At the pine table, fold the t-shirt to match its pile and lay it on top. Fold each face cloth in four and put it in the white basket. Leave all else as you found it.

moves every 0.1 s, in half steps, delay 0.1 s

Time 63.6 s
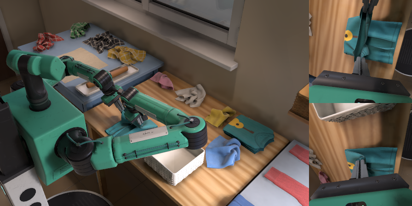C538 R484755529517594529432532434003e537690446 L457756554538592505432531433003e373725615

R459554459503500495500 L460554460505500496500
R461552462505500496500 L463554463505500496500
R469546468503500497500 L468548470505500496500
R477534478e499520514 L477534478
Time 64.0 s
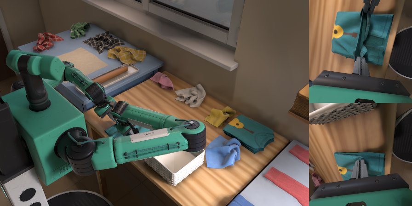C538 R475766521520593531433536435003e537698449 L449768546541591508433536434003e371734613

R487518487502500499500e496506511 L487518487
Re500504500
hold
hold
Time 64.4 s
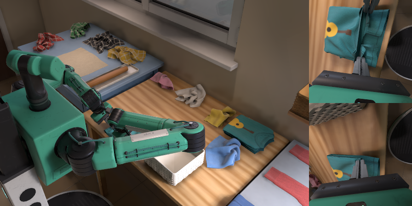C538 R472771518521592533433538436003e537701451 L446773543542590509434537435003e370737612

hold
hold
R499500498
hold
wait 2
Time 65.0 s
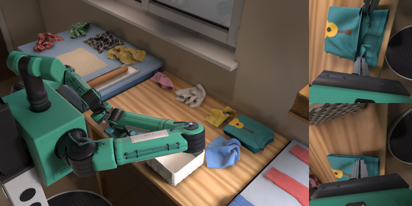C538 R472771518520592533433537436003e537701451 L446773543542590509434537435003e371738612

R496496495497500500517 L495496497500500500518
R494492492497500503500 L492492493498500501500
R492486491495500504500 L489484493497500505500
R492478491492500506500 L489478493492500509500
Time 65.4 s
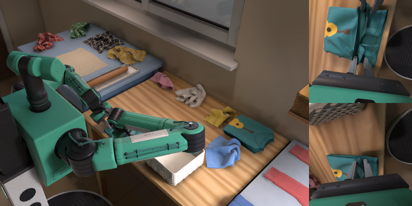C538 R472770517519593531433536435020e537701451 L445772542541591508433536435021e371737612

R494468492487500513500 L489468493487500513500
R495462494483500517500 L492462496484500515500
R497466497484502518500 L496466498484500518500
R500476503484502518500 L500476503482500519500
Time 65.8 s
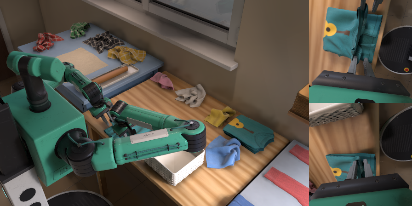C538 R471764516510597522430523432020e537697449 L444765541532595499430523432021e371734613

R513488516482500519500 L514486511481500518500
R523494528481498518500 L529492523483500517500
R527498530486500514500 L533496525486500514500
R523498525490500510500 L526498520490500510500
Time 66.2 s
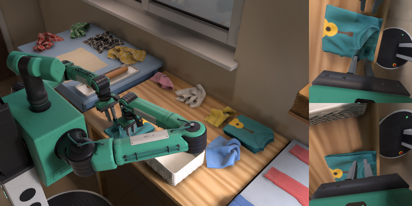C538 R474761519497600509428504430020e538696447 L448763545519597487429505430021e372732614

R514498514 L514498511495500504500
Re498496504 L505498503498500501500
hold
hold
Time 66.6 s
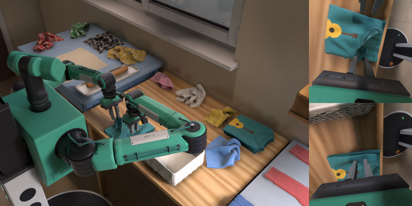C538 R477761522494600506428500430020e538697447 L451763547515597483429499430021e373731614

hold
hold
L495506497
L491512492
L487520487
